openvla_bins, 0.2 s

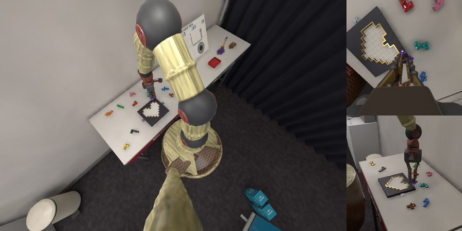R -165 -162 935, 0 37 93, -27 -90 35, 9. Camera 889, 0 -37 -93

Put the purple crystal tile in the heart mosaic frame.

129 137 124 128 106 72 0
